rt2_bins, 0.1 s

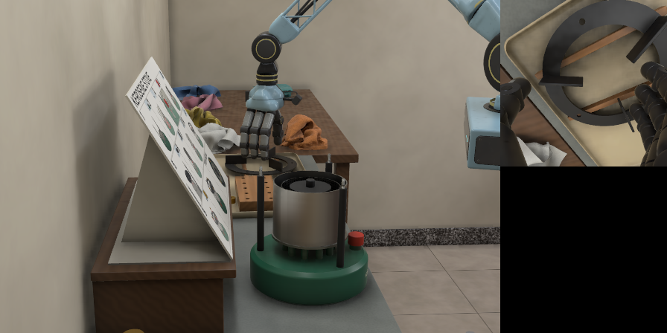R 702 -253 866, 0 0 -100, 18 98 0, 133, tips 0 -79 176, 30 77 178, 0 77 178, -30 77 178. Base. Camera 241 1598 1369, 25 -92 -29, -96 -27 0

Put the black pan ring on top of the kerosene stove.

0 128 128 123 128 128 128 33 128 129 128 128 127 128 128 127 128 128 128 128 128 128 128
